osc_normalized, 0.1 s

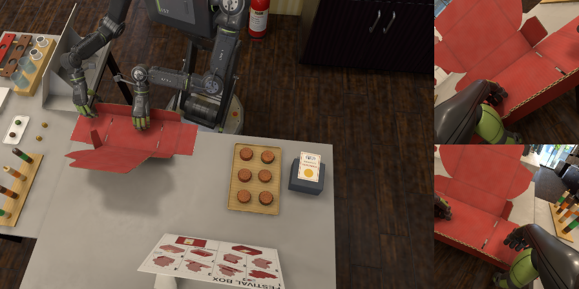R 454 -262 830, -8 34 -94, 97 24 1, 57, tips 15 11 124, 21 83 126, 4 83 125, -12 84 122, -28 86 109. L 415 -68 795, 3 -1 -100, -96 -28 -3, 73, tips 15 -2 124, 20 -92 125, 3 -89 124, -13 -86 122, -27 -85 111. Base. Camera 917 570 2011, -38 -21 -90, -40 91 -4

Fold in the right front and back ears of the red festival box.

[0.072, 0.033, 0.012, 0.000, 0.000, 0.000, -0.19, 0.000, 0.000, 0.000, 0.000, 0.000, 0.000, 0.000, 0.000, 0.000, 0.000, 0.000, 0.000, 0.000, 0.000, 0.000, 0.000, 0.002, 0.000, 0.000, 0.000, 0.000, -0.52, 0.000, 0.000, 0.000, 0.000, 0.000, 0.000, 0.000, 0.000, 0.000, 0.000, 0.000, 0.000, 0.000, 0.000, 0.000, 0.000, 0.000, 0.000]
